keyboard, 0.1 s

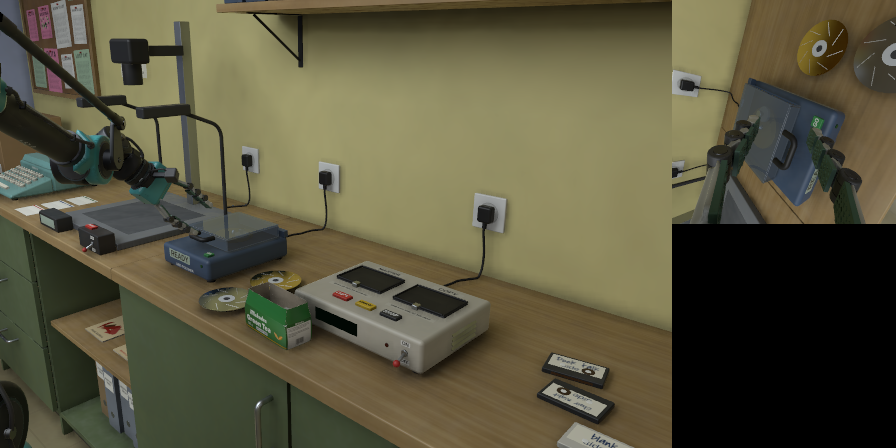R -319 393 1293, 57 68 46, -40 72 -57, 61. Camera 555, 0 30 95, 100 0 0

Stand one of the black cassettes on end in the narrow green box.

> d24 r7 s13 k2 e1 l1 z20
